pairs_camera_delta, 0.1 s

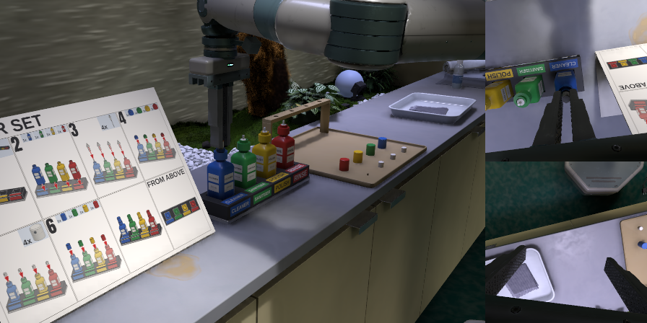R 666 -372 1571, 0 95 32, -86 16 -49, 128. L -44 -43 1058, -1 95 32, -61 25 -76, 13. Base. Camera 458, 1 -95 -32

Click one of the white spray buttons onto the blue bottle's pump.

R: position x=-2 y=+0 z=+0 | L: position x=+0 y=+2 z=+0 rotation rx=+0.0 ry=+0.2 rz=-0.5 grip=+14 | base forward=+0 left=+0 turn_left=+0.0
